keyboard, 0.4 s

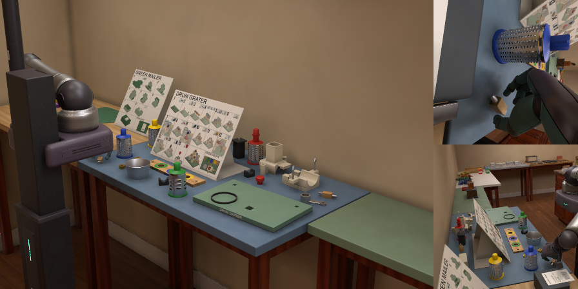R -488 853 2342, -8 81 -58, 99 13 5, 24, tips 15 20 124, 15 74 125, 6 43 74, -10 40 66, -21 39 60. Base. Camera 1759, 0 32 95, 100 0 0

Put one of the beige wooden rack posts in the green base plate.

> f7 x1
